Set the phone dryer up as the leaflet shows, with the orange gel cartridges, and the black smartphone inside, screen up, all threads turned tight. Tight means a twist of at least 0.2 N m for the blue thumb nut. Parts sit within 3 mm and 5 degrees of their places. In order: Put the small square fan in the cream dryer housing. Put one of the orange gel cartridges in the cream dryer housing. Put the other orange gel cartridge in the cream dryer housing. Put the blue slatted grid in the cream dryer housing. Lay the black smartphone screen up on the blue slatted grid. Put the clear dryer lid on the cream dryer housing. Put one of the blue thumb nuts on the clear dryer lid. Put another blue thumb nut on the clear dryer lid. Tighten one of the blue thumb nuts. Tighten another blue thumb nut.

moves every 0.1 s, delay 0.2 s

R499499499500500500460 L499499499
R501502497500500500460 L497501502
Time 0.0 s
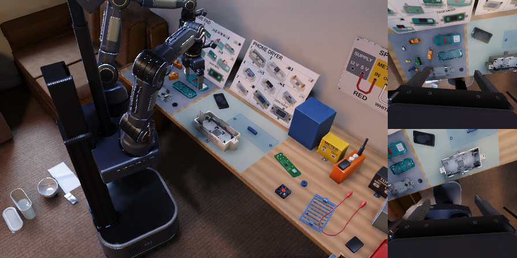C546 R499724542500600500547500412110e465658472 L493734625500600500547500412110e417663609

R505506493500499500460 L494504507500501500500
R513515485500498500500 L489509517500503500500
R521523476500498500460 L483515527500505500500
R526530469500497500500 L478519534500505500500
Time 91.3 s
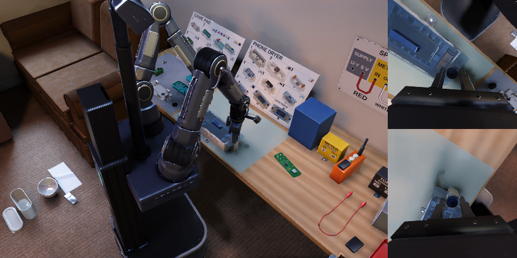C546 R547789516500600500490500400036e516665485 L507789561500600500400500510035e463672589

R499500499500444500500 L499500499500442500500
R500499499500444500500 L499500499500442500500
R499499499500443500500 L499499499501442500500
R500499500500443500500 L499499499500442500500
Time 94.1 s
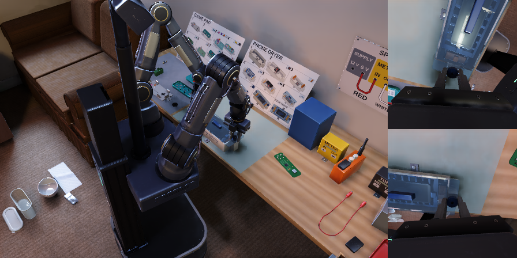C546 R547789516500600500558500418025e520665480 L507788562500600500420500440025e463670585

R499499499500557500500 L500500498500559500500
R499499499500558500500 L500500498500560500500
R499499499500556500500 L500500498500559500500
R499499499500558500500 L499500498500560500500
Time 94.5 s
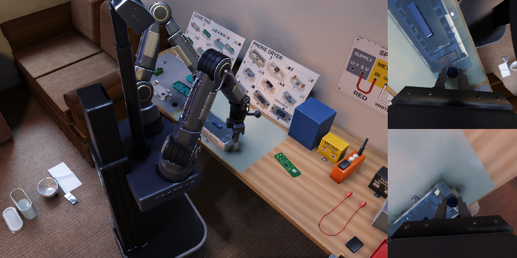C546 R547789516500600500481500402025e514665487 L507789562500600500401500517025e462673590

R499499499500557500500 L499500498500559500500
R499499499500556500500 L499500498500558500500
R499499499500556500510 L499500498500558500510e498514516
R499499499500557500500 L499500498500559500500
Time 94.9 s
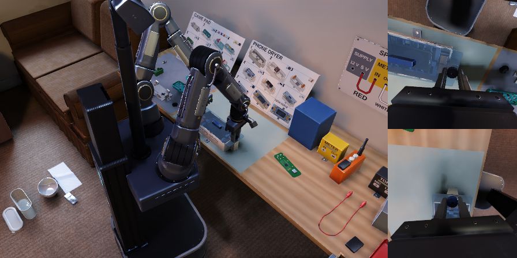C546 R547789516500600500416500446025e506666494 L508789562500600501447500585025e461677596

R499499499500550500500 L499500498500552501500
R499499499500511500500 L499500498500512501500
R500500498500471500500 L500500499500471500500
R501500498500448500500 L500499499500447499500
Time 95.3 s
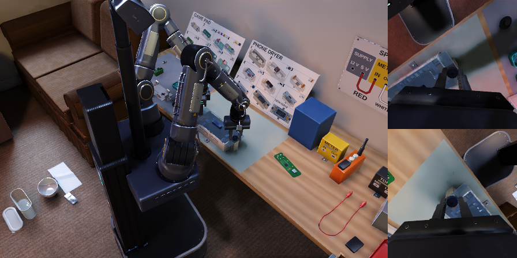C546 R546789516500600500400500505035e501668500 L507789562500600501507500600035e461681600

R500500499500443500500 L500499499500442500500
R500499500501443500500 L499499499500442500500
R500499499501443500500 L500499500500442500500
R500499499500443500500 L499499499500443500500
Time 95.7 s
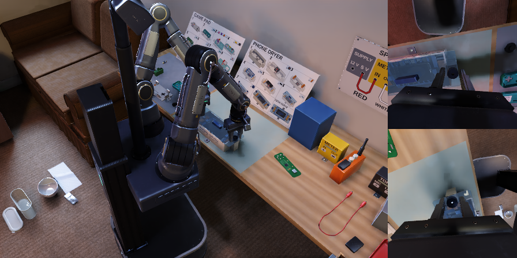C546 R547789516500600500428500431035e509666492 L508789562500600500431500573035e462676595

R499500499500442500500 L500499499500441500500
R499499499500443500500 L499500499500442500500e503493489
R499499499500444500500 L500499500501442500500
R499499499500444500500 L499499500500442500500
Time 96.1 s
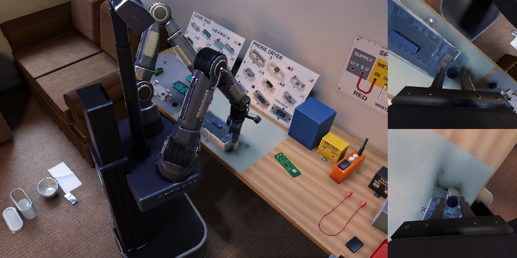C546 R547789516500600500490500400035e516665485 L508789561500600500400500509035e463672589

R499500499500443500500 L499499499500441500500
R499500499500443500500 L499500499500441500500
R500500500500444500500 L500499499501443500500
R500499500501443500500 L500499500500442500500
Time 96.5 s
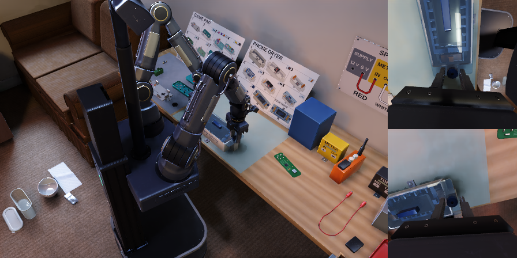C546 R547789516500600500565500424035e522665478 L507789561500600500426500433035e464669584

R500499499501443500500 L499499499500441500500
R499499499500443500500 L499500500500441500500
R499500499500443500500 L499500499500442500500e504495488
R499500500500443500500 L499499500500442500500
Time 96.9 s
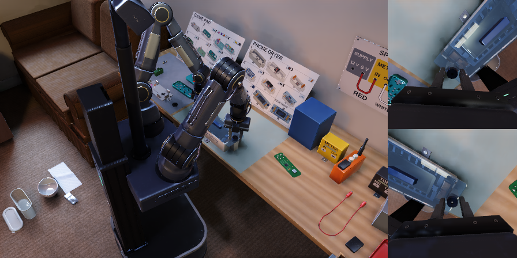C546 R547789516500600500600500495035e529667472 L508789561500600500499500400035e465666577

R499499499500443500500 L499499499500442500500
R499499500500443499500 L499499499500442500500
R499499500500444499465 L499500499500442500465
R499500500500443500500 L499500500500441500500
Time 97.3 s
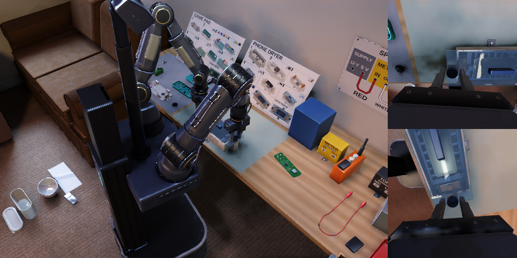C546 R547789516500600500566500575035e534670467 L508789561500600500579500439035e466664572

R500500499500448500500 L499500500501447500500
R500500499500466500500 L500499499501466500500
L499499499500486500500
R498499499500498500500 L500499500500497499500
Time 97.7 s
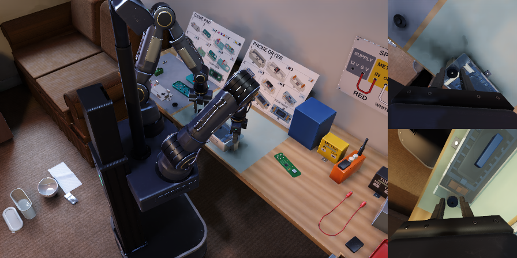C546 R547789516500600500506500600030e539673463 L508789562499600500600501502031e468662565

hold
hold
hold
R498499499500523500500 L500499500500524499500
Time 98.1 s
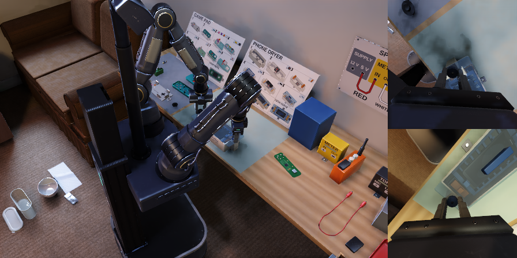C546 R547789516500600500500500600026e539673463 L507789561499600500600501508025e468662565

R498499499500545501500 L500499500500546500500
R498499499500557500500 L500499500500558500500
R498499499500558500500e485492514 L500499500500558500500e495506521
R498499499500558500500 L500499500500559500500
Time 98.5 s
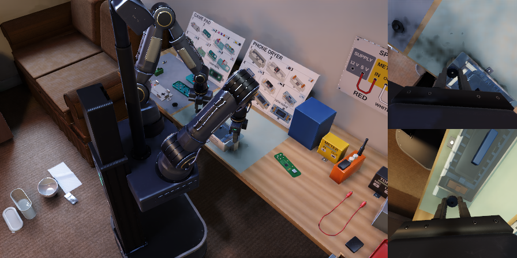C546 R547789516500600500547500588026e536671465 L507789561500600500591501458025e467663569

R498499500500557500500 L500499500500559500500
R498499500500558500500 L501499500500559500500
R499499500500558500500 L501499499500559500500
R499499500500558500500 L501499499500559500500
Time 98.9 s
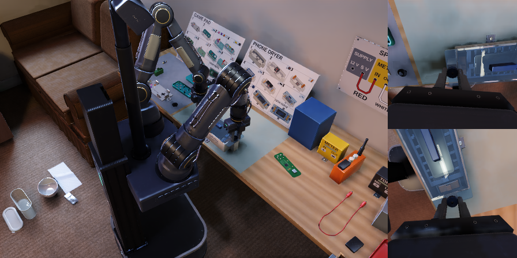C546 R547789516500600500596500527026e530668471 L507789562500600500531500405025e465666576

R499499500500559500500 L501499499500560500500
R499499500500557500500 L501499499500559500500
R499499500500557500500 L501499498500559500500
R499499500500556500500 L501499498500558500500
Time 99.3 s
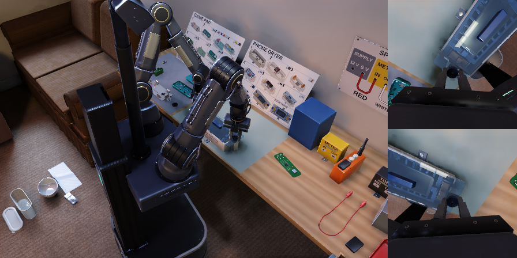C546 R547789516500600500579500439026e524666476 L507789562500600501442500418025e464668582

R499499500500557500500 L500499498499559500500
R499499499500557500500e482498519 L500499498499560500500
R499499499500557500500 L500499498499559500500
R499499499500557500500 L500499498499559500500e497511517
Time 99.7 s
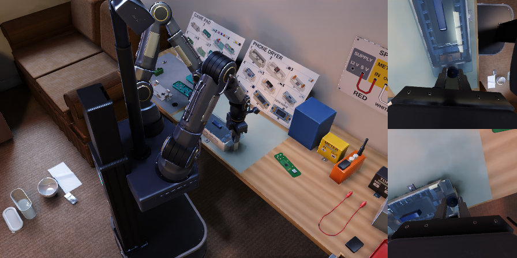C546 R547789516500600500521500402026e518665483 L507789562500600501403500477025e463671588

R499499499500557500500 L499499498500559500500
R499499499500557500500 L499499498500559500500
R499499499500556500500 L499499498500558501500
R499499498500558500500 L499499498500559501500
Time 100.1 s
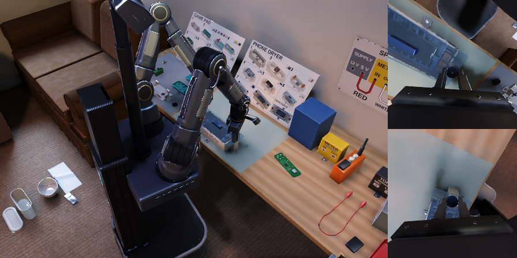C546 R547789516500600500436500423026e511665490 L508789562500600500423500564025e462675594

R499499498500557500510 L498499498500559501510
R499499498500556500500 L498499499500558501500e497513516
R499499498500549500500 L498499499500550501500
R499499498500512500500 L498499499500512500500
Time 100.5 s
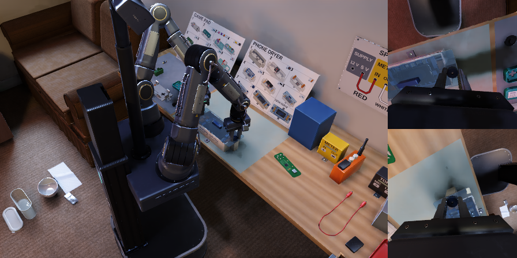C546 R547789516500600501401500484026e503667498 L508789562500600500486500599025e461680599

R499499498499470500500 L499499499500470500500
R500500499500447500500 L500499499500447500500
R500500499500444500500 L500499499500443500500
R500499499500444500500 L500499499500442500500
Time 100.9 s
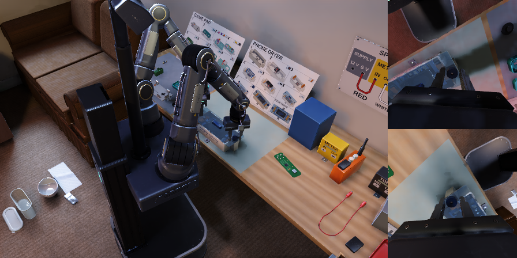C546 R546789516500600500406500465036e505667496 L507789562500600500466500594035e461678598

R499499499500443500500 L499499499500442500500
R500499499501442500500 L499499500500441500500
R499500499500444500500 L499500499500442500500
R499499499500444500500 L499500499500442500500e503494490
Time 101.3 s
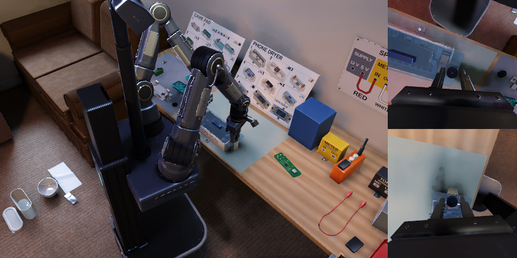C546 R547789516500600500470500404036e513665488 L507789562500600500404500529035e462674592

R499499500500443500500 L500499500500442500500
R500499499500444500500 L500499500500443500500
R500500499500444500500 L500499499500442500500
R500500499500444500500 L499499499500442500500
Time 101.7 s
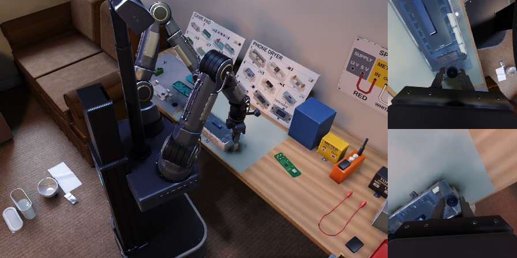C546 R547789516500600500549500413036e519665481 L507789562500600500414500450035e463671587

R499499499500444500500 L499499499500442500500
R499499500500444500500 L499499499500443500500
R499499500500443500500 L499500500500442500500
R499500500500443500500 L499500500500441500500
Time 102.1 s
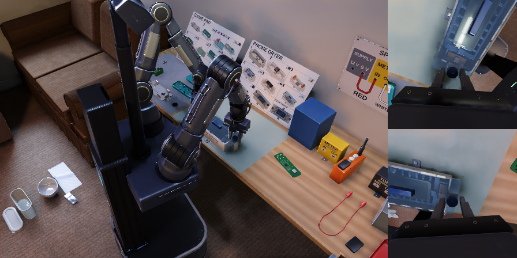C546 R547789516500600500594500465036e526666475 L507789562500600500468500405035e464668581

R499500499500443500500 L499499500500441500500
R499500499500443500500 L499499499500442500500
R499499499500442500500 L500499499500442500500
R499499499501444500500 L499500499500443500500e504496487
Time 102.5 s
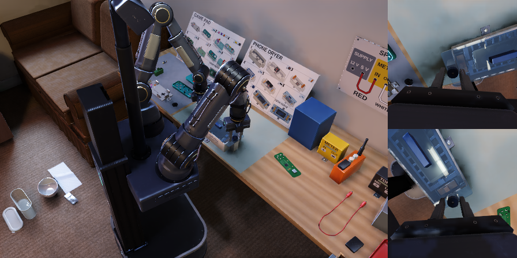C546 R546789516500600500590500544036e532668470 L507789562500600500549500413035e465665575

R500499499500444500464 L499500500500442500465
R500499500500444500500 L499500500500442500500
R499500501500450500500 L500499500500449500500
R499500500500488500500 L500499499500488500500
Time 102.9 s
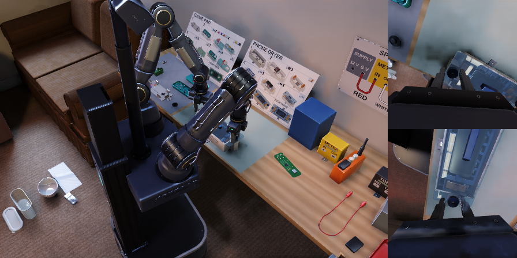C546 R547789516500600500531500595036e537671464 L507789562500600500597500476035e467663569

R498500499500529500500 L499499499500530500500
R498500499500553500500 L499499500500554500500
R498500499500557500500 L499500500500558500500
R498500499500558500500e485492515 L499499500500559500500
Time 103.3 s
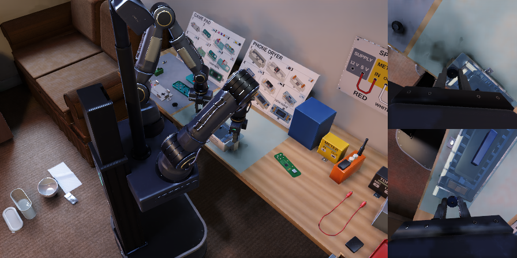C546 R547789516500600500547500588026e536671465 L507789562499600500591501458025e467664570

R498500499500557500500 L499499500500558500500
R498500499500558500500 L499499500500558500500
R498500499500558500500 L499499500500559500500
R498500499500557500500 L499499500500558500500
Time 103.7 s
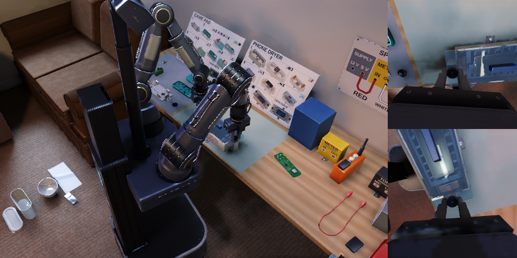C546 R547789516500600500599500516026e530668471 L508789562500600500520500402025e465666576

R498500499500559500500 L499500500500558500500e496509519
R498500499500559500500 L499499500500558500500
R498500499500558500500 L499499500500558500500
R498500499500557500500 L499499500500558500500
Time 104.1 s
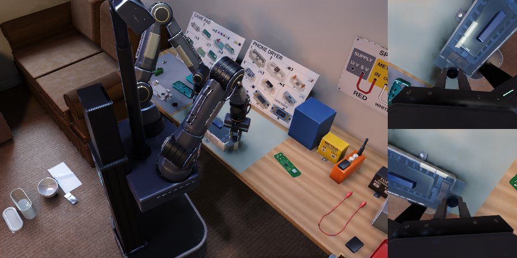C546 R547789516500600500585500448026e524666476 L508789562500600500450500413025e464669583

R498500499500558500500 L499499500500559500500
R498500499500558500500 L499500500500559500500
R498500499500558500500 L499500500500559501500
R498500499500557500500 L499499500500558501500
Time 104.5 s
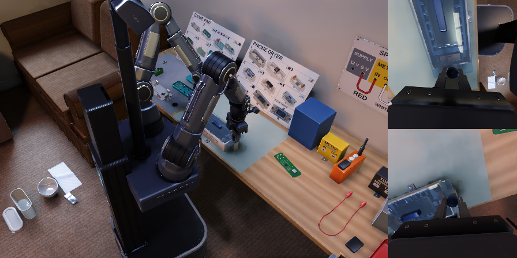C546 R547789516500600500521500402026e518665482 L507789562500600500402500478025e462672589

R498500499500557500500 L499499500500557501500
R498500499500558500500 L499499501500558500500
R498500499500557500500 L499500501500557500500
R498500499500558500500 L499500501501558500500
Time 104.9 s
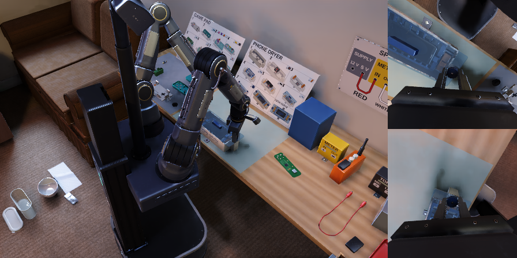C546 R547789516500600500436500423026e511665489 L507789562500600500424500565025e461675594

R498500499500558500510 L499500500501558500510e499513515
R498500499500558500500e479507523 L499500500501559500500
R498500499500554500500 L499499500501554500500
R499500499500534500500 L499499499500535500500
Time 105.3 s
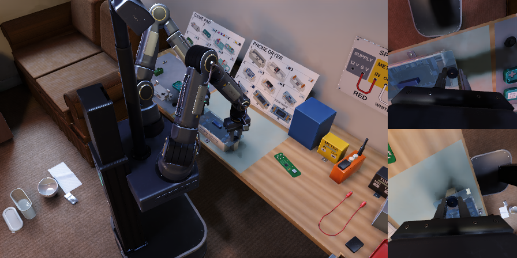C546 R547789516500600500401500484030e503667497 L507789562500600500486500599033e460680600

R500500499500513500500
L500500499
hold
hold
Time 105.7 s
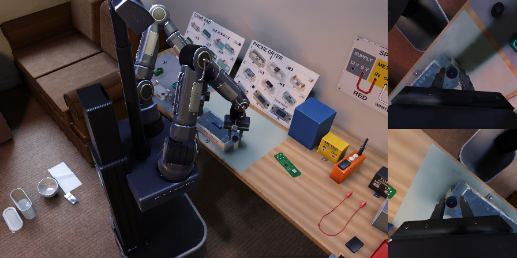C546 R546789516500600500401500515036e500669501 L507789562500600500517500599035e460682602

hold
R500499499500478500500 L500499499500477500500
R500499499500455500500 L500499499500454500500
R500499499501444500500 L500499499500443500500
R499500499501444500500 L499499499500443500500
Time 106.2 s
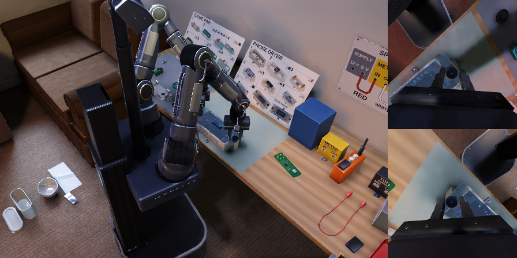C546 R547789516500600500403500475036e503667498 L507789562500600500477500597035e460680600

R499499499500443500500 L499499499500441500500
R499499499500443500500 L499500499500442500500
R500499500500442500500 L500500499500441500500
R500500499500443500500 L500499499500442500500e504493489
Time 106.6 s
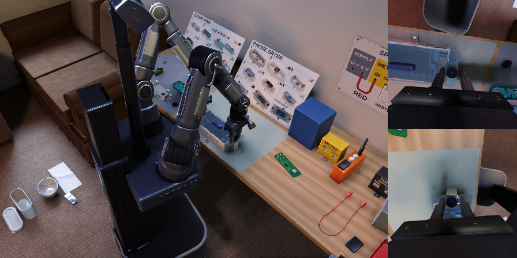C546 R546789516500600500443500418036e511665490 L507789562500600500418500557035e461675594

R500499499500444500500 L500499499500442500500
R499499499500444500500 L499499500500442500500
R499499499500444500500 L499499499500442500500
R499500499500443500500 L499499499500442500500
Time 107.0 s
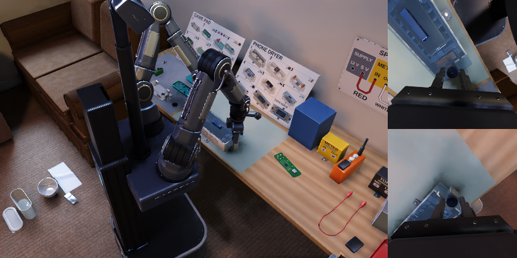C546 R547789516500600500520500402036e518665483 L507789562500600500402500479035e463672589

R500500500500443500500 L500500499500441500500
R500500500500444500500 L500500499500442500500
R499499500500443500500 L500499499500442500500
R499499499500443500500 L499499499500442500500
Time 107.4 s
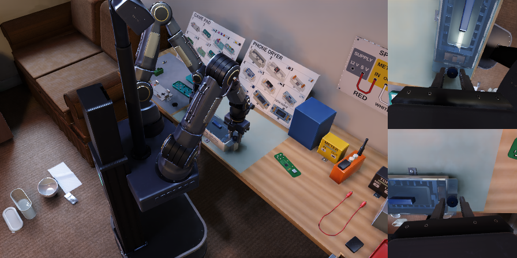C546 R547789516500600500590500456036e525666477 L508789562500600500459500409035e464668583

R499499499500443500500 L499499499500442500500
R500500499500443500500 L499499500500442500500e503496488
R500500499500443500500 L499499500500441500500
R499499500500443500500 L499500500500441500500
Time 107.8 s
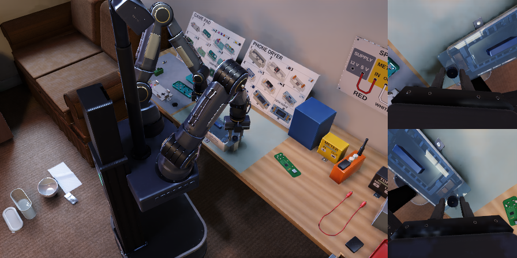C546 R547789516500600500597500524036e531668471 L507789562500600500528500404035e465666577

R499499500500444500500 L499500499500442500500
R499499500500444500464 L500500499500443500465
R499500499500442500500 L499499499500441500500
R499500499500446500500 L499499499500445500500
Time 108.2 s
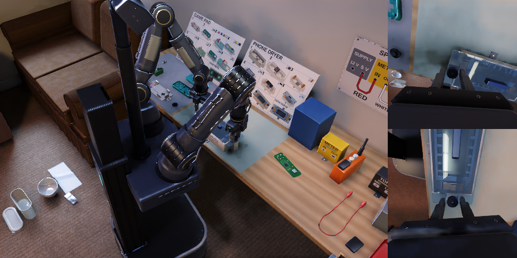C546 R547789516500600500550500587036e536671466 L508789562500600500590500456035e467664571

R499500499500466500500 L499499499500466499500
L500500500500487499500
hold
hold
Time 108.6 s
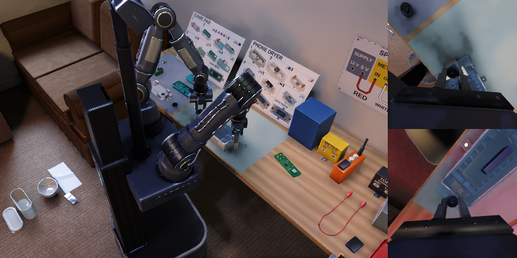C546 R547789516500600500500500600026e540673463 L507789562500600500600500507026e468662566

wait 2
R499500499500523500500 L499500500500523500500
R499500499500546500500 L499500500500546500500
R499500499500557500500 L499500500500557500500
R499500499500558500500e485491514 L499500500500559500500
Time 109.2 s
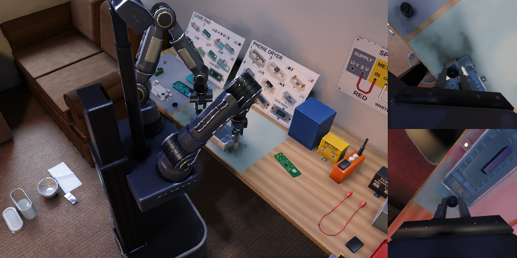C546 R547789516500600500529500596026e538672464 L507789562500600500597500478025e467663568

R499500499500557500500 L500500500500558500500
R499500499500557500500 L500500500500557500500
R499500499500558500500 L500500500500558500500e496507519
R499500499500558500500 L500500500500559500500
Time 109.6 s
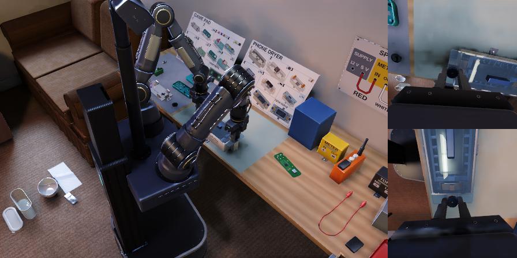C546 R547789516500600500590500545026e532669470 L507789562500600500550500413025e466665575

R499500499500557500500 L500500500500558500500
R499500499500556500500 L500500499500557500500
R499500499500557500500 L500500499500558500500
R499500499500558500500 L500500499500558500500
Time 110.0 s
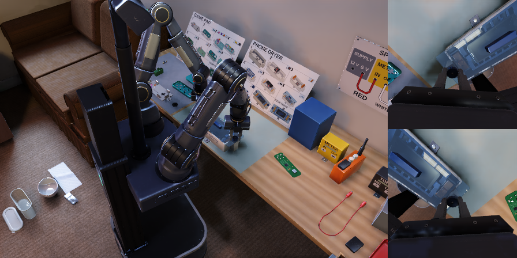C546 R547789516500600500597500475026e526667475 L507789562500600500480500402025e464668582

R499500499500558500500 L500500499500559500500
R499500499500557500500 L499500499500558500500
R499500499500557500500 L499500499500558500500
R499500499500556500500 L499500499500557500500
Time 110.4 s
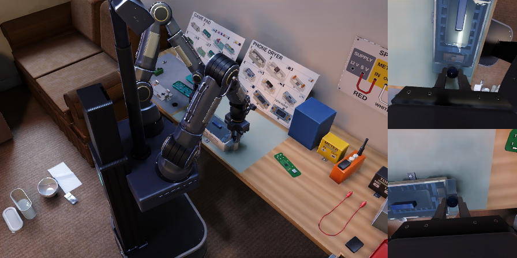C546 R547789516500600500547500412026e520665481 L507789562500600500414500449025e463671587

R499500499500557500500 L499500499500558500500e498511517
R499499499500498500500 L499499499500498500500
hold
hold
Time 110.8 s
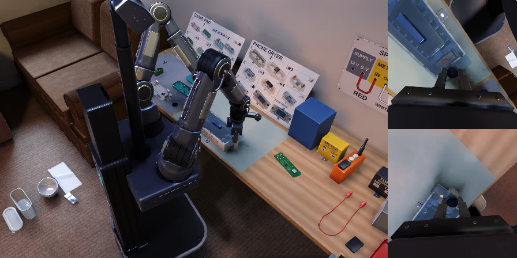C546 R547789516500600500485500401026e516665485 L507789562500600500401500511025e462674592

hold
hold
L499499499500520500500
L499499499500540500500
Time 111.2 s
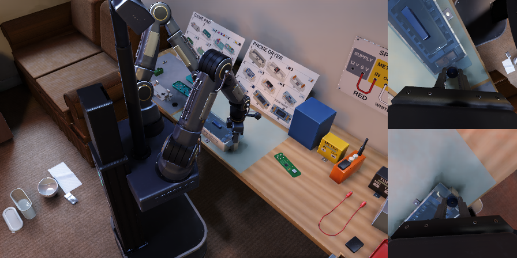C546 R547789516500600500500500400026e517665484 L507789562500600500400500496025e462673590

L499499499500551500500
R499499499500500500500 L499499499500487500500
hold
hold
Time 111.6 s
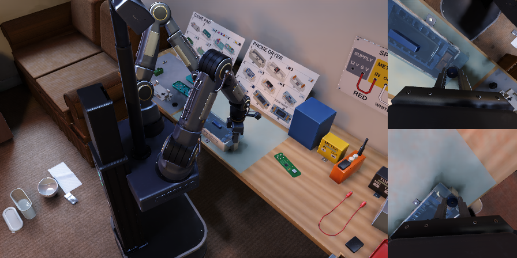C546 R547789516500600500501500400026e517665484 L507789562500600500409500542025e462674593

hold
hold
R499499499500515500500 L499500499500514500500
R499499499500528500500 L499500499500527500500
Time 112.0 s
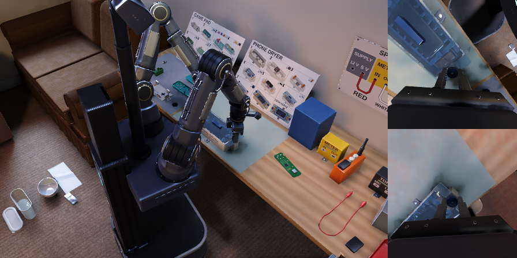C546 R547789516500600500501500400026e517665484 L507789562500600500401500510025e462673591

R499499499500529500500 L499500499500529500500
R499499499500523500500 L499500499500523500500
R499499499500514500500 L499499499500514500500
hold
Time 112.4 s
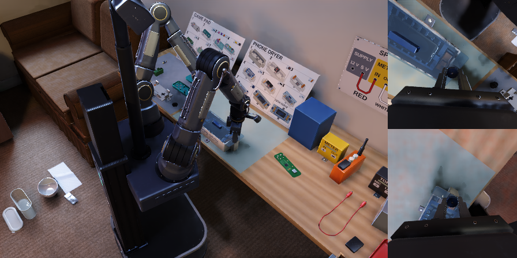C546 R547789516500600500470500405026e514665487 L507789562500600500408500540025e462675593

hold
hold
R500499499500501500510 L499499499501501500511
hold
